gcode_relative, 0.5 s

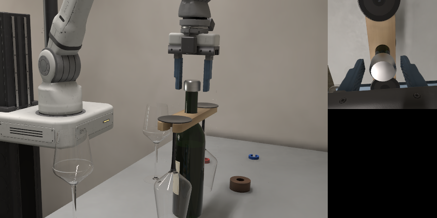R 574 -207 1126, 0 0 -100, 100 -6 0, 58. Base. Camera 802 -1058 1241, -32 93 -19, 94 33 2

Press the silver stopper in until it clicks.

G91 G1 X0.0 Y0.0 Z30.2
